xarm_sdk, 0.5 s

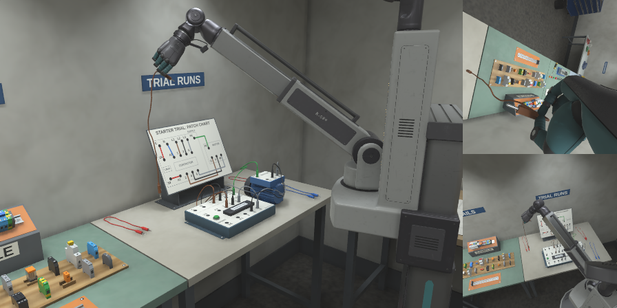R 737 250 606, 72 3 -70, -33 89 -31, 0, tips 17 41 103, 20 52 103, 7 33 76, -8 29 69, -18 31 61. Base. Camera -52 1342 667, 41 -88 -26, -91 -42 -1
arm.set_servo_cartesian([736.6, 249.6, 606.2, -156.1, 40.5, -143.4])
arm.set_gripper_position(0)
arm.move_thumb(17.4, 40.6, 103.4)
arm.move_index(20.4, 52.4, 103.0)
arm.move_middle(6.6, 33.2, 76.4)
arm.move_ring(-8.3, 29.3, 68.5)
arm.move_little(-17.6, 30.9, 61.2)
base.move(0.0, 0.0, 0.0)

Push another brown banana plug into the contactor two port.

arm.set_servo_cartesian([737.2, 248.1, 606.3, -156.1, 40.5, -143.4])
arm.move_thumb(18.1, 43.5, 102.2)
arm.move_index(20.8, 48.3, 100.3)
arm.move_middle(6.6, 33.3, 76.5)
arm.move_ring(-8.7, 29.4, 66.9)
arm.move_little(-17.0, 31.5, 62.2)
base.move(-1.1, 2.6, 0.0)
